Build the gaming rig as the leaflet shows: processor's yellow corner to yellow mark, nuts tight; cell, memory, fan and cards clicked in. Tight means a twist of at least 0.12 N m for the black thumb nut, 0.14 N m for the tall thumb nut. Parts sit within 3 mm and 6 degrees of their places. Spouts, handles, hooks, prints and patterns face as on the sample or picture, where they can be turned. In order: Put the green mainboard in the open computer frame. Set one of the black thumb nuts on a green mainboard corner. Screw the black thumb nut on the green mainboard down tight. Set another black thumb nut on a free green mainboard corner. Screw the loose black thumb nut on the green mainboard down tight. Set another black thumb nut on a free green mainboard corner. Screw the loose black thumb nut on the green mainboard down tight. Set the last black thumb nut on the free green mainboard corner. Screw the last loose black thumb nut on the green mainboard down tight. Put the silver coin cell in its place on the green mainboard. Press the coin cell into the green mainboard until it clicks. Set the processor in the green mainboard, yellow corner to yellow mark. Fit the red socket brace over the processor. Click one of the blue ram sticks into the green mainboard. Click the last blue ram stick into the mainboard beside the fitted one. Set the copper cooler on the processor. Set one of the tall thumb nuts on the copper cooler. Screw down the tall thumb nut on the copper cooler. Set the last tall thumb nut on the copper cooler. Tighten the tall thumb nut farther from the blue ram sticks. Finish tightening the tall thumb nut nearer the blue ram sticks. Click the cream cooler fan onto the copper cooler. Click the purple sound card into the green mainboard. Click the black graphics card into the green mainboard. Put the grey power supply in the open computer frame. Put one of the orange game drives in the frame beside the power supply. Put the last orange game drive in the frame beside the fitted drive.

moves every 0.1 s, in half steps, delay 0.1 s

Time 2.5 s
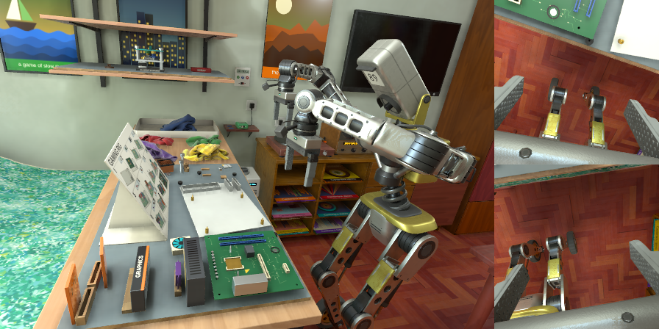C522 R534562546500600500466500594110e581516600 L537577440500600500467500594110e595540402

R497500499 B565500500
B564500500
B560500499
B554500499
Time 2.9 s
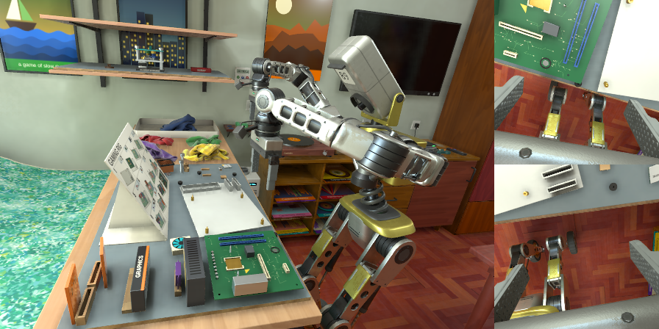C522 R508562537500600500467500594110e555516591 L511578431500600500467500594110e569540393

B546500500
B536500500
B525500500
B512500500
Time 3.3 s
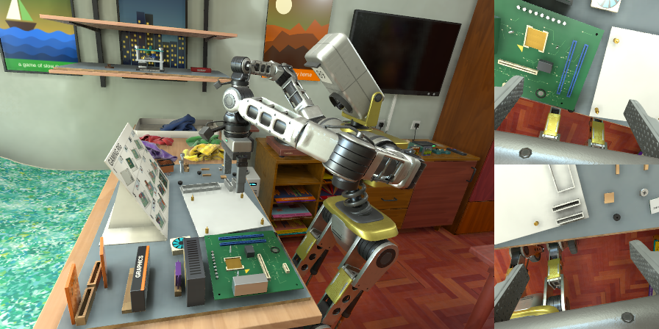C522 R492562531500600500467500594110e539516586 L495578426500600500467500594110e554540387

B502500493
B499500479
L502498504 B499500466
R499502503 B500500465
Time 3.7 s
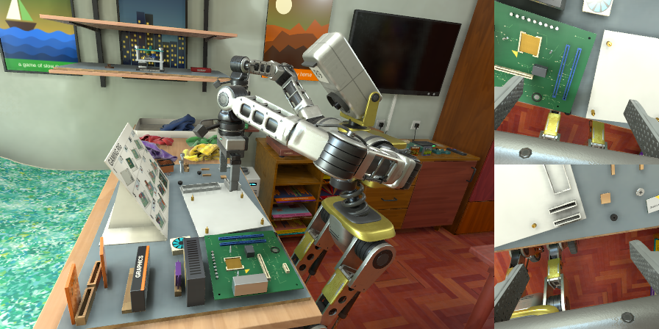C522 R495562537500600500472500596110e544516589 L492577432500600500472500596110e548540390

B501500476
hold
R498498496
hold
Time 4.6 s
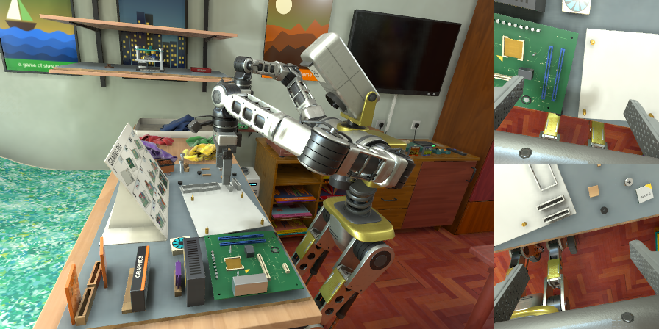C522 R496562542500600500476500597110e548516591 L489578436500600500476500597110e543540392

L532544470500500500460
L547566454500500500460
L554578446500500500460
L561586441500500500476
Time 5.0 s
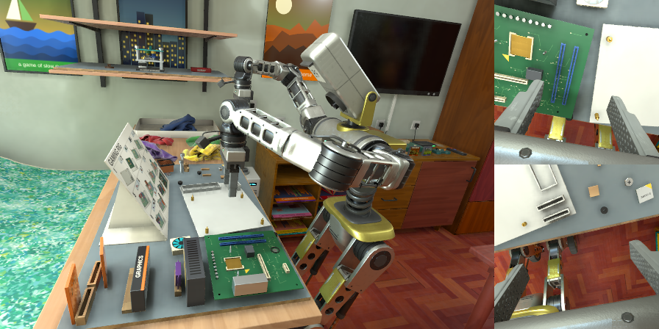C522 R496562542500600500476500597110e548516591 L498590428499600500476500597058e551547380

L561588441
L557584447
L546578457
L530566471
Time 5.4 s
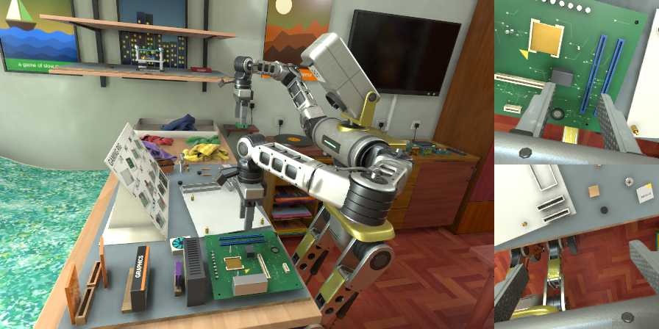C522 R496562542500600500476500597110e548516591 L510608416499600500476500597046e564557368

L517552485
L506528495
hold
hold
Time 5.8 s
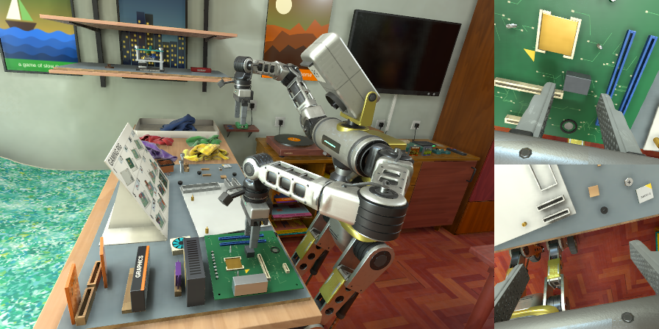C522 R496562542500600500476500597110e548516591 L512615414499600500476500597046e566560366

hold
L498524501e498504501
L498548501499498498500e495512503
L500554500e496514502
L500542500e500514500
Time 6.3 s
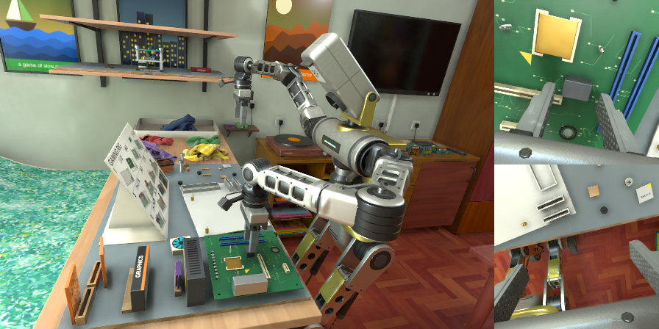C522 R496562542500600500476500597110e548516591 L512622414500600500475501597046e566562367

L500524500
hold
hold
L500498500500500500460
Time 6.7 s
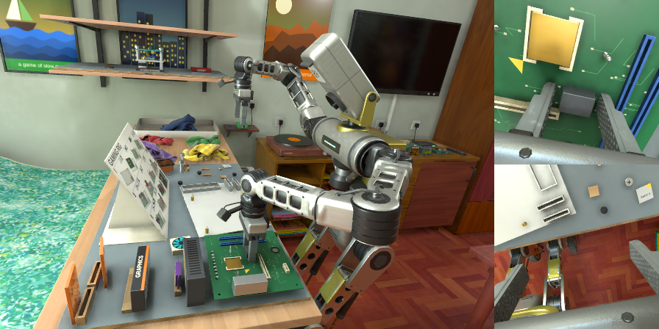C522 R496562542500600500476500597110e548516591 L512626414500600499475501597046e565563367

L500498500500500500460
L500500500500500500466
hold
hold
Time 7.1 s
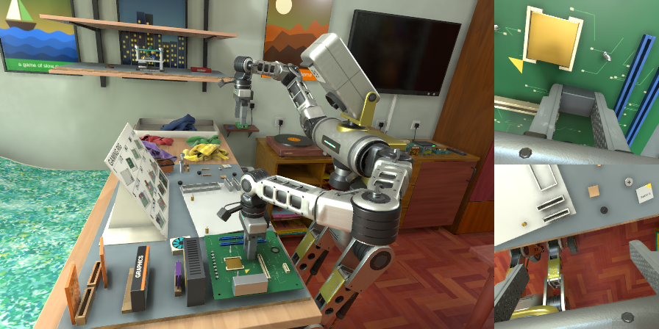C522 R496562542500600500476500597110e548516591 L512626414500600499475501597031e565563367

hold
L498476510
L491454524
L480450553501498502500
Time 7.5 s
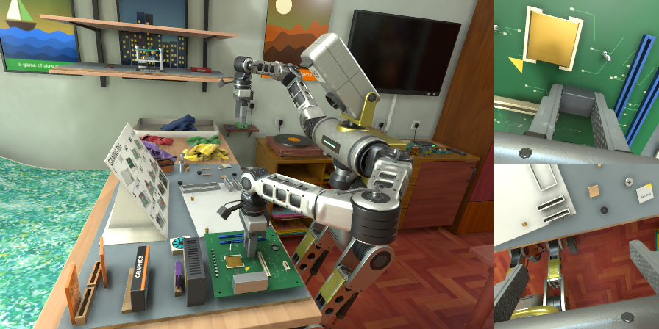C522 R496562541500600500476500597110e548516591 L511622416501600500475500597031e564561368

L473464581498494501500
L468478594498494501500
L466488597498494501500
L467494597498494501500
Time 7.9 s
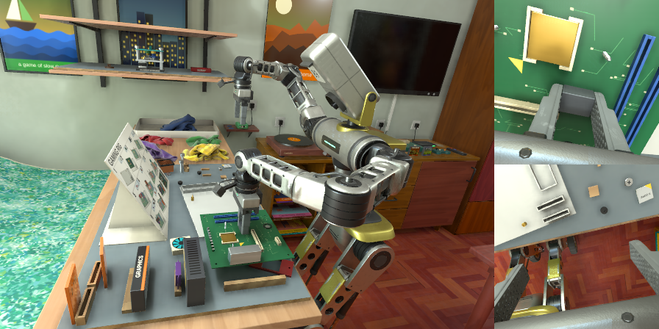C522 R496562542500600500476500597110e548516591 L505617435500600500471500596031e550560379

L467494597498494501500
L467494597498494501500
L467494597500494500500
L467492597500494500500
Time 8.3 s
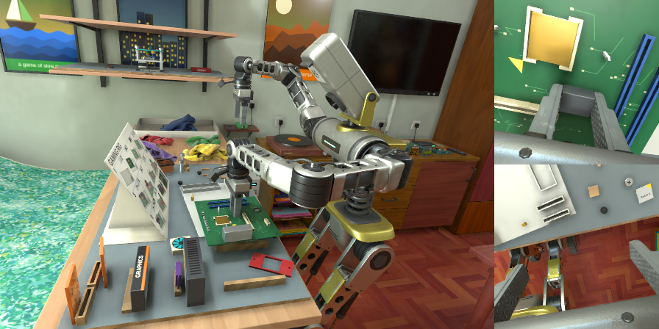C522 R496562542500600500476500597110e548516591 L498617456501600500466500594031e538560396

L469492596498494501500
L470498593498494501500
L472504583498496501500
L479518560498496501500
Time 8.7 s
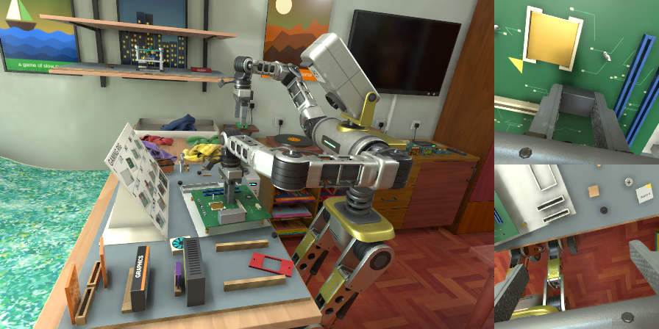C522 R496562542500600500476500597110e548516591 L491617476501600500462500592031e530560416

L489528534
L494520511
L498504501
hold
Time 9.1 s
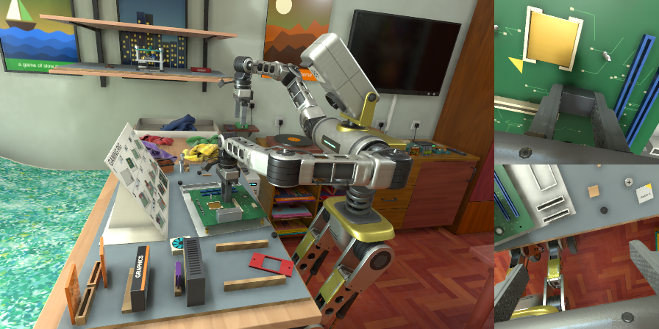C522 R496562542500600500476500597110e548516591 L489621481500600500461500592031e529563421

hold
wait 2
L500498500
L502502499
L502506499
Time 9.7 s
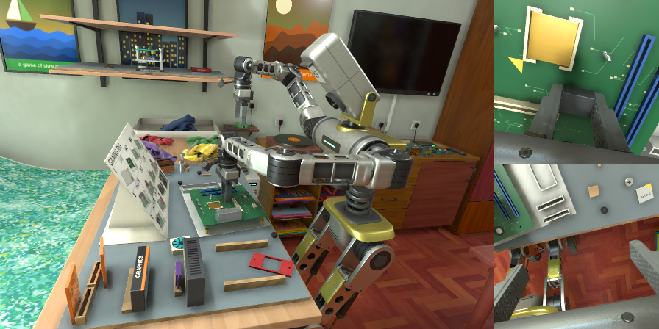C522 R496562542500600500476500597110e548516591 L490621481500600500461500592031e529563421

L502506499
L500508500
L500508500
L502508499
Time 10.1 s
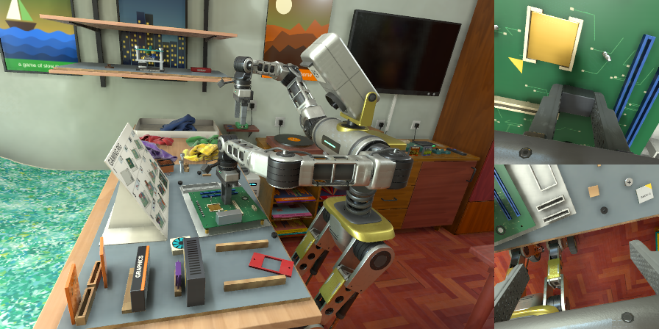C522 R496562542500600500476500597110e548516591 L490624481500600500461500592031e529564421

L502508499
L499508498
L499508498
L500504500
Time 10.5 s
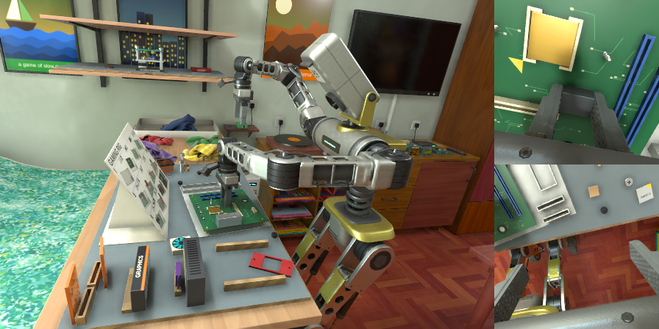C522 R496562542500600500476500597110e548516591 L490626480500600500461500592031e530565421

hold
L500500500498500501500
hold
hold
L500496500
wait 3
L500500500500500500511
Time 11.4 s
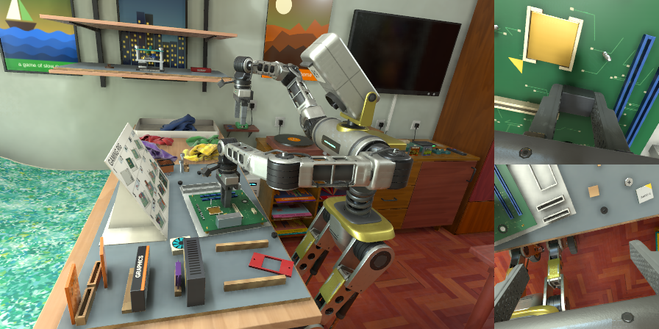C522 R496562542500600500476500597110e548516591 L490626481500600500461501592031e529565421

hold
hold
hold
L502492499500498500500
L503468497500490500500
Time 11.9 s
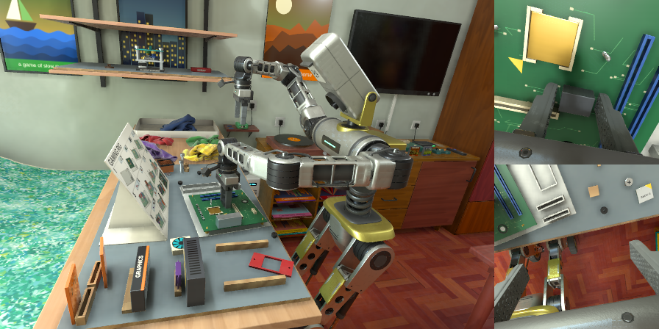C522 R496562542500600500476500597110e548516591 L490626481500600500460500592042e529565421

L510450489500472500500
L530454475500444500500
L545470464500420500493
L549484458500410500500
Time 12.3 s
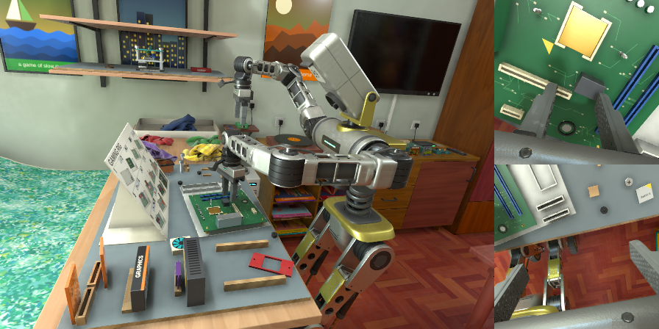C522 R496562542500600500476500597110e548516591 L495617476500600500429500571040e531560413

L546492461500406500500
L543496465499404498500
L541498466499404498500
L541498466500404500500
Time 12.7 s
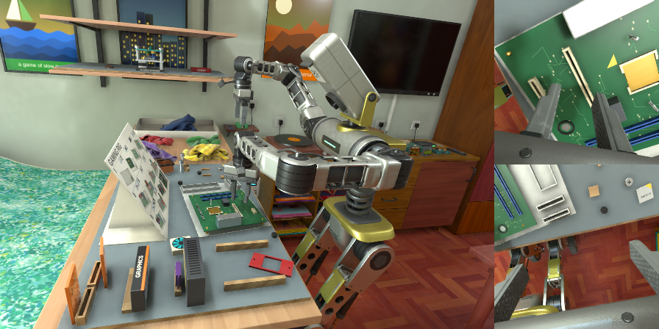C522 R496562542500600500476500597110e548516591 L505615468500600500400500509035e535559402

L541498466500406500500
L540500466499406498500
L538500467499404498500
L538498467500404500500
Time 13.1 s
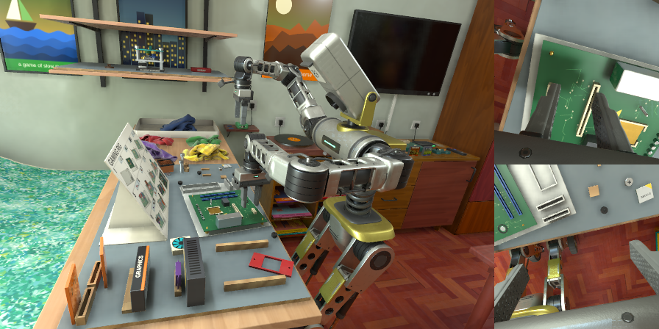C522 R496562542500600500476500597110e548516591 L513615461500600500418500443035e539559393

L540498466500404500500
L541500466500404500500
L543502465500406500500e528492465
L545504464499406498500e534492458
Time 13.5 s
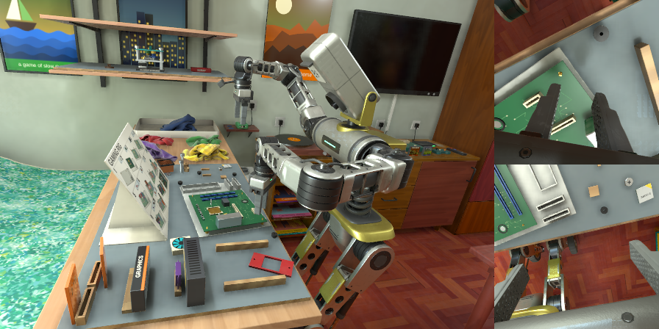C522 R496562542500600500476500597110e548516591 L522615453499600500475500403035e545558385

L544508462499408498500
L542516463500416500500
L535524471500430500500
L525534482499448498500
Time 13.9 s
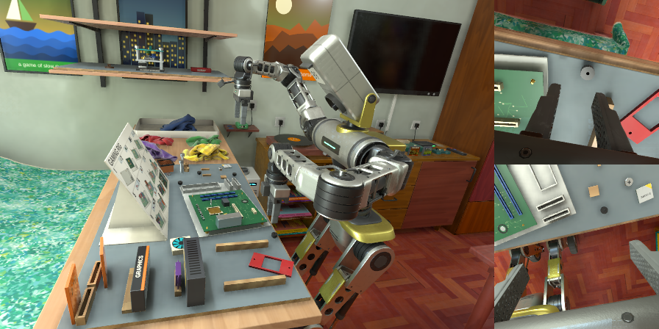C522 R496562542500600500476500597110e548517591 L531618446500600500535500406035e553559377

L511532491499466498500
L503518497500484500500
L502506499
hold
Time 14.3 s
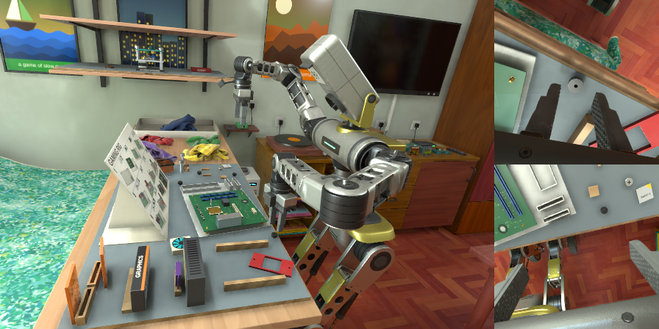C522 R496562542500600500476500597110e548517591 L533623444500600500549500413035e554561376

hold
L498520501
L498540501
L500544500
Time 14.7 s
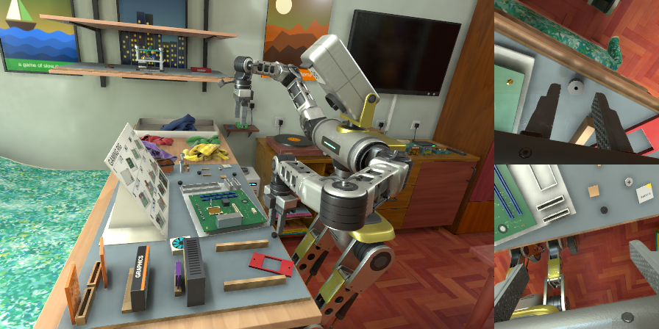C522 R496562542500600500476500597110e548517591 L533627444500600500549500413035e553564376

L500534500
L500518500
L500506500
hold
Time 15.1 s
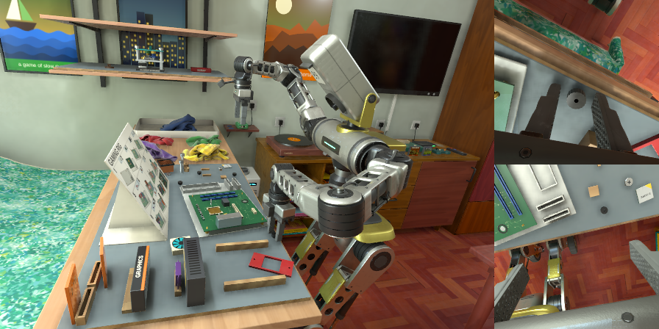C522 R496562542500600500476500597110e548517591 L533632444500600500549500413035e553566376

L500500500500500500465
hold
hold
hold
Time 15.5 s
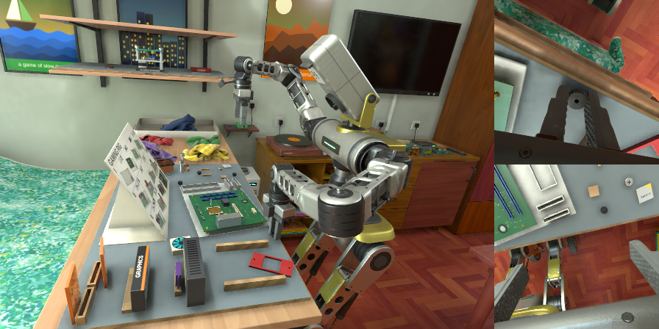C522 R496562542500600500476500597110e548517591 L533632444500600500549500413018e553566376

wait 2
L498472501500496500500
L493444499500488500500
L469428495500470500500
L442426489500454500500
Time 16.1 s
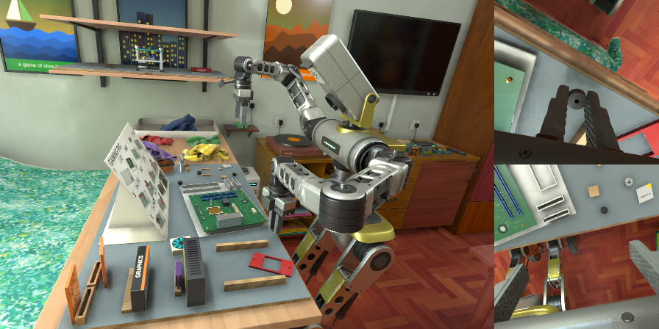C522 R496562542500600500476500597110e548517591 L530622444500600500558500419018e553562376

L416442486500442500500
L403464485500434500500e481476520
L396482484500430500500
L396494484500428500500
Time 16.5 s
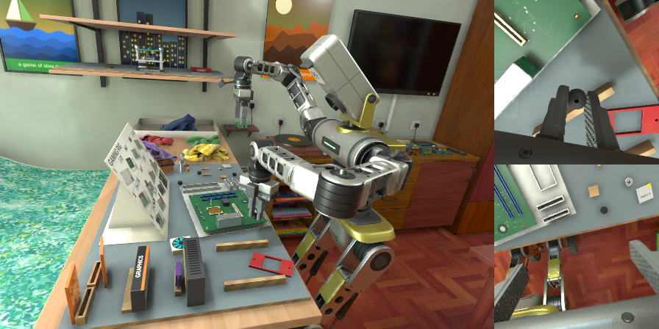C522 R496562542500600500476500597110e548517591 L510613441500600500589500454018e549557380

L397500482500428500500
L395504482499428503500
L394506485499430503500
L399510491498434501500
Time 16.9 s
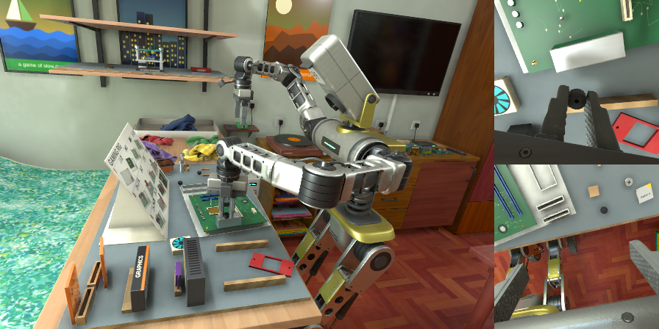C522 R496562542500600500476500597110e548517591 L488613437501600500600499506018e542557390

L428516507498444501500
L463524524499456503500
L491534524499470503500
L505540515500480500500
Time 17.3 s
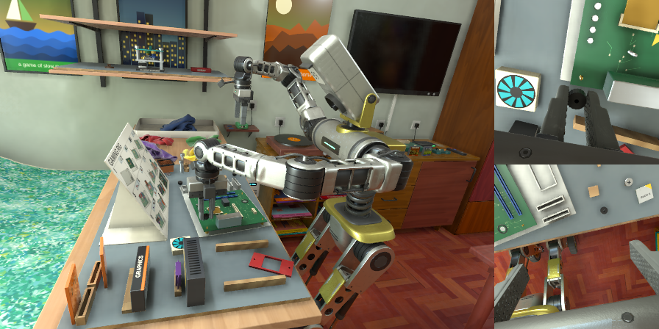C522 R496562542500600500476500597110e548517591 L478618441500600500592500539018e536560398

L507528506
hold
L500500500
hold
hold
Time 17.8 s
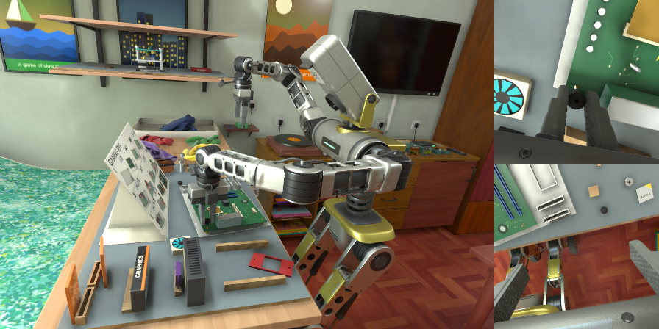C522 R496562542500600500476500597110e548517591 L479621441500600500591500542018e536562398

L500502500
L502506499
L502510499501498502500
L500510500
L500510500500500500500
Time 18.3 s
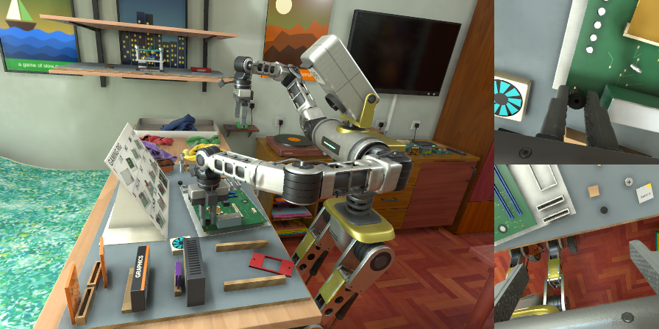C522 R496562542500600500476500597110e548517591 L479623441500600500590500543018e537562398

L500510500
L500512500
L500510500
L500506500
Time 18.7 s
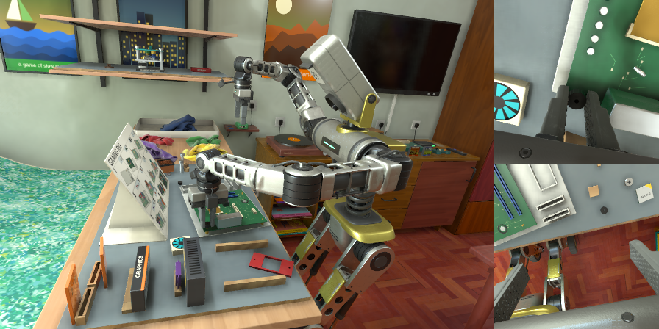C522 R496562542500600500476500597110e548517591 L479625441500600500590500543018e536563398

hold
hold
L500504500500550500500
L500504500500600500500
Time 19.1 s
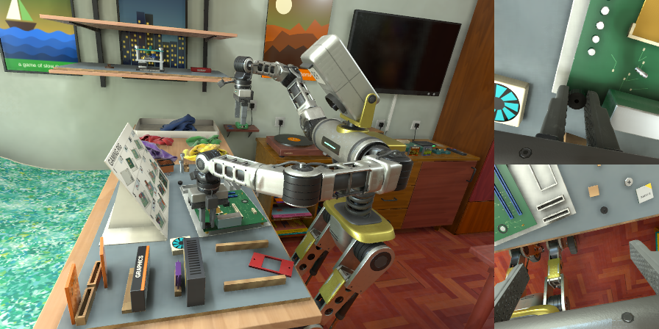C522 R496562542500600500476500597110e548517591 L479625441500600500595500531018e536564398

L500504500500620500500
L500504500500622500500
L500504500500624500500
L500504500500624500500
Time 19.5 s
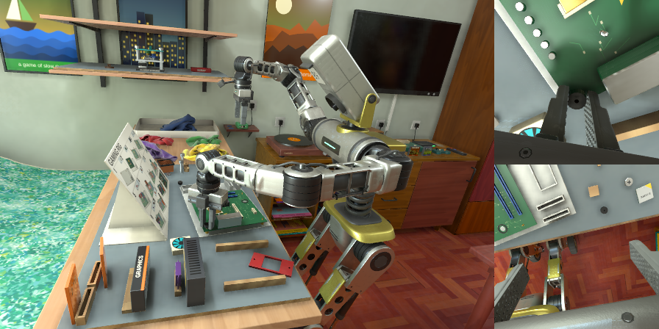C522 R496562542500600500476500597110e548517591 L479625441500600500584500446018e536564398

L500504500500622500500
L500504500500622500500
L500504500500624500500
L500504500500624500500
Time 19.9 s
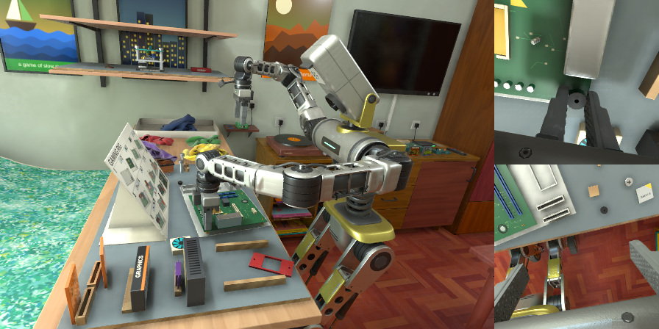C522 R496562542500600500476500597110e548517591 L479625441500600500510500400018e536564398

L500504500500624500500
L501504502500622500500
L501504502500622500500
L501504502500624500500
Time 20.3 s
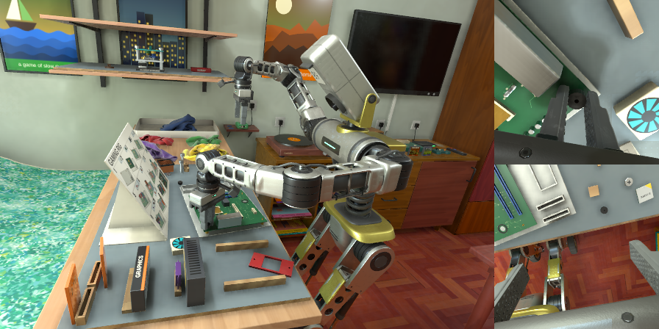C522 R496562542500600500476500597110e548517591 L479625441500600500429500430018e536565398

L500504500500624500500
L500504500500624500500e498494501
L500504500500624500500
L500504500500622500500
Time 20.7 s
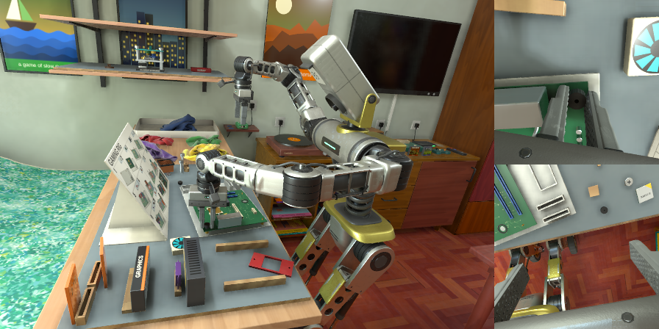C522 R497562542500600500476500597110e548517591 L479625441500600500401500513018e536564398

L500504500500622500500
L500504500500624500500
L500504500500624500500
L500504500500624500500
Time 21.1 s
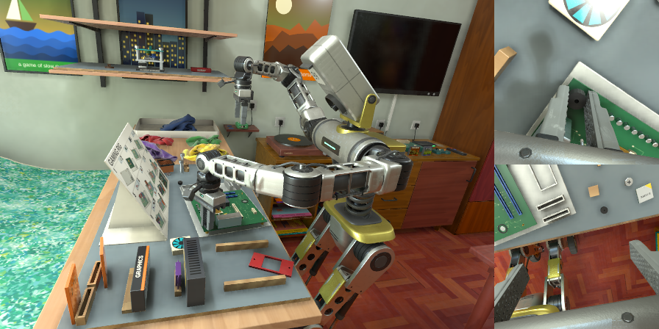C522 R496562542500600500476500597110e548517591 L479625441500600500448500585018e536564398

L500504500500624500500
L500504500500614500510
L500504500500572500507
L500504500500528500500
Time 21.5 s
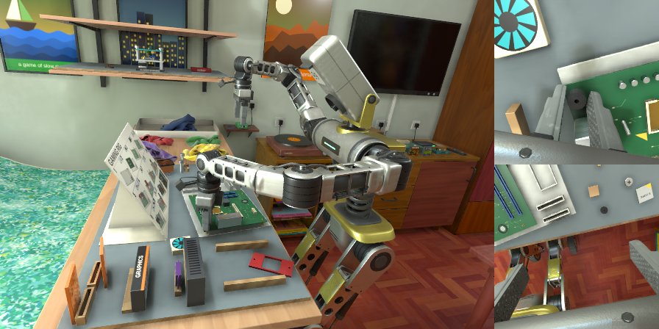C522 R496562542500600500476500597110e548517591 L479626441500600500520500598026e537565398

hold
L500498500500492500500
L500500500500450500500
L500500500500406500500
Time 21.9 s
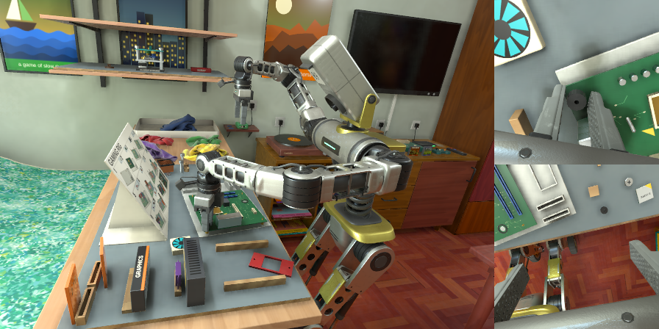C522 R496562542500600500476500597110e548517591 L479626441500600500508500600025e537565398

L501500502500384500500
L501500502500378500500
L500500500500378500500
L498500501500378500500
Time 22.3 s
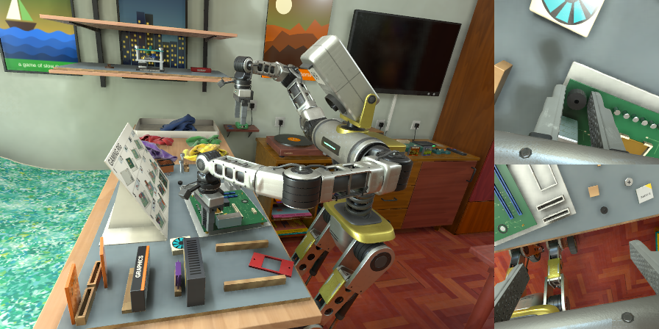C522 R496562542500600500476500597110e548517591 L479626441500600500428500570025e536565398

L498500501500378500500
L500500500500378500500e500492500
L502500499500378500500
L500500500501378502500
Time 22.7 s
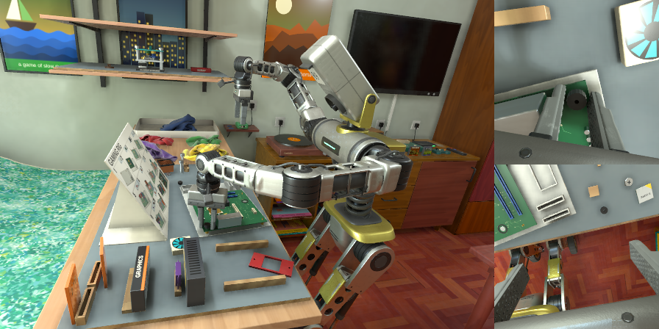C522 R496562542500600500476500597110e548517591 L479625441500600500401500487025e536564399

L499500498500380500500
L499500498500380500500
L500500500500378500500
L500500500500378500500
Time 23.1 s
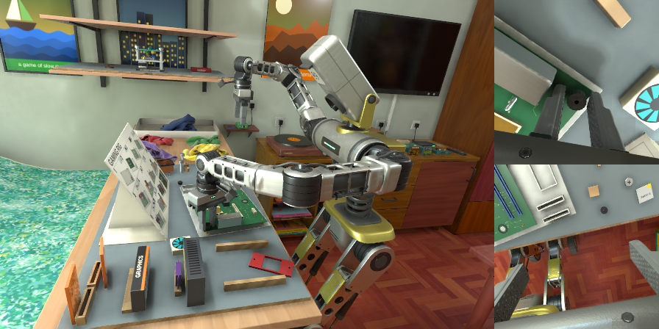C522 R496562542500600500476500597110e548517591 L479626441500600500448500415025e536564398

L500500500500378500500
L500500500500378500500
L500500500500378500500
L500500500500378500500
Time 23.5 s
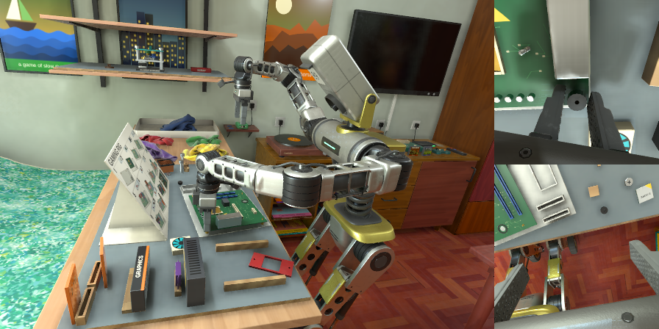C522 R496562542500600500476500597110e548517591 L479626441500600500534500406025e536564398

L500500500500378500500
L500500500500378500500
L500500500500380500500
L500500500500380500500
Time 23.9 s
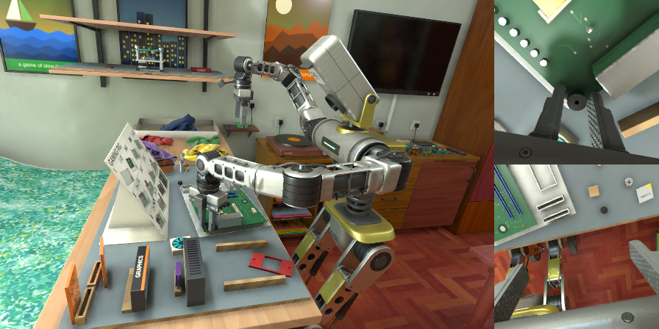C522 R496562542500600500476500597110e548517591 L479626441500600500595500468025e536564398

L500500500500378500500
L500500500500386500500
L500500500500428500500
L500500500500472500500
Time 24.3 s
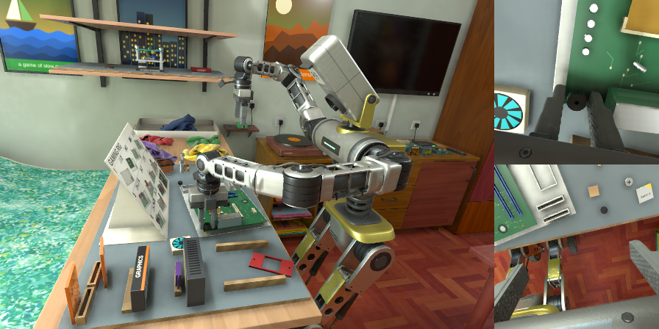C522 R496562542500600500476500597110e548517591 L479626441500600500591500541025e536564398

hold
hold
L500500500500502500474
hold
